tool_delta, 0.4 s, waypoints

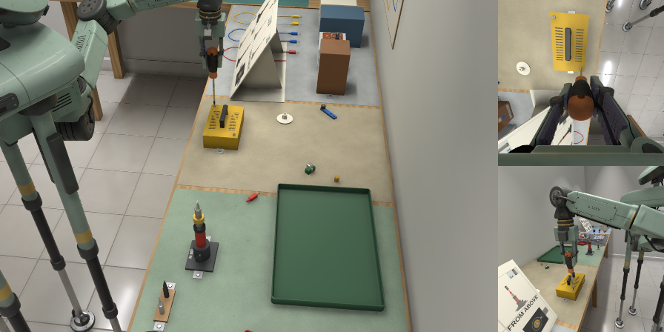R -109 817 1371, 0 100 0, -100 0 6, 30. Base. Camera 1038, 0 67 74, 100 0 0

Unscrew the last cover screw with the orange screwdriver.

R500500504500500587470 B500500500
